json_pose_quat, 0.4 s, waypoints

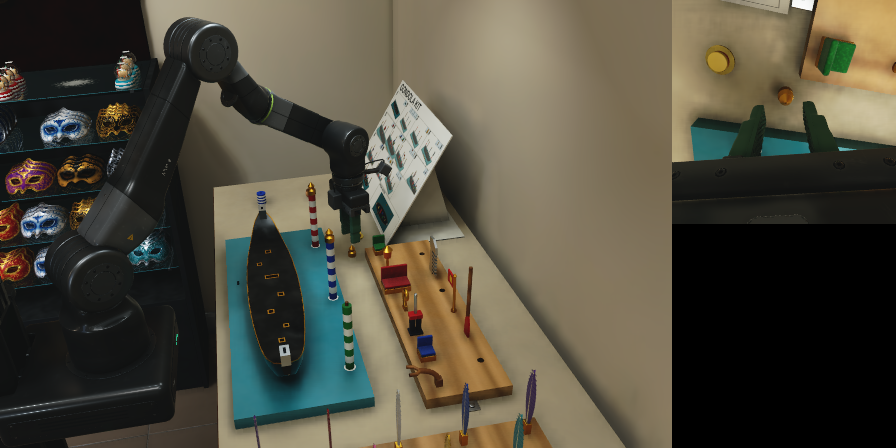R 571 235 59, 0 0 -100, 26 -97 0, 37. Base. Camera 353 -1007 805, 13 86 -50, 98 -18 -5
{"arm": {"position": [0.571, 0.235, 0.059], "rotation": [0.002, 0.992, 0.129, 0.000], "gripper": 0.037}, "base": [0.000, 0.000, 0.000]}

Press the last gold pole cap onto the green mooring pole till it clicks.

{"arm": {"position": [0.571, 0.234, 0.050], "rotation": [0.001, 0.992, 0.129, 0.001]}}
